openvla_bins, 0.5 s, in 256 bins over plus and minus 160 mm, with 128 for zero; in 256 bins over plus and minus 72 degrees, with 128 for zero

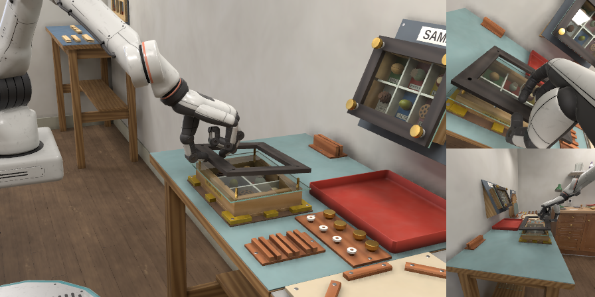R -18 29 1278, 8 91 40, 94 -20 27, 13, tips 27 42 155, 28 89 157, 9 64 89, -15 61 79, -31 60 72. Base. Camera 555, 1 -94 -33

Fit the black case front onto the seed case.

129 136 130 133 123 123 0 128 128 128 128 128 128 128 128 128 128 128 128 128 128 128 128 128 128
